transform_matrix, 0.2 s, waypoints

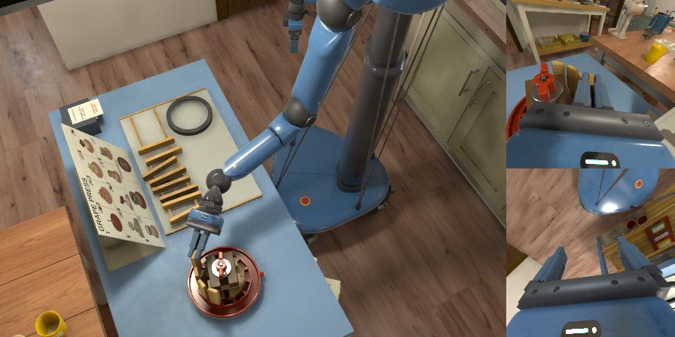R 176 -215 909, 0 0 -100, 0 100 0, 94. L 434 692 968, 23 94 -26, 97 -24 0, 10. Base. Camera 207 1213 2355, 5 -51 -86, -100 -7 -2
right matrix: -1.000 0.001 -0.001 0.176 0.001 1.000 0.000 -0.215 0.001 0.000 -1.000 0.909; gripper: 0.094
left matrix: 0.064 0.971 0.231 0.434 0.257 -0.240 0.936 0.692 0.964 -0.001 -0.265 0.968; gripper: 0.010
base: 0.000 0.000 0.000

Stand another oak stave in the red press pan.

right matrix: -1.000 0.001 0.000 0.176 0.001 1.000 0.000 -0.215 0.000 0.000 -1.000 0.909
left matrix: 0.054 0.972 0.231 0.428 0.258 -0.237 0.937 0.693 0.965 0.009 -0.264 0.942; gripper: 0.000
base: 0.000 0.000 0.001
